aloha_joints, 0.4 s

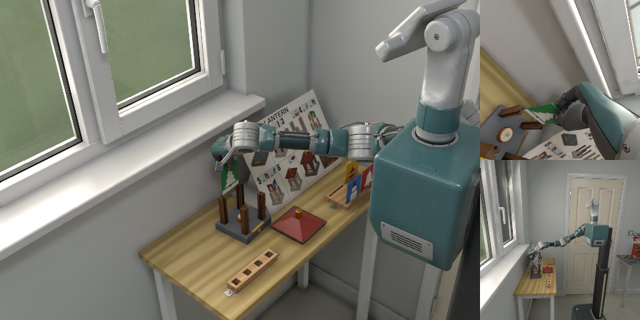R joints 51 22 -53 76 8 -75 37, 699 -139 217, 9 -35 -93, 100 0 10, 0, tips 15 40 124, 23 53 126, 7 54 125, -10 43 56, -22 42 50. Torso joints 825. Base. Camera -240 871 1192, 54 -62 -57, -77 -64 -5
[0.886, 0.376, -0.933, 1.318, 0.143, -1.309, 0.641, 0.00, 0.015, 0.040, 0.124, 0.023, 0.053, 0.126, 0.007, 0.054, 0.125, -0.010, 0.043, 0.056, -0.022, 0.042, 0.050, 0.825, 0.000, 0.000, 0.000]

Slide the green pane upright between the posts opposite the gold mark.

[0.882, 0.368, -0.932, 1.290, 0.156, -1.288, 0.627, 0.00, 0.017, 0.056, 0.117, 0.021, 0.043, 0.121, 0.006, 0.046, 0.121, -0.010, 0.044, 0.055, -0.021, 0.041, 0.051, 0.825, 0.000, 0.000, 0.000]
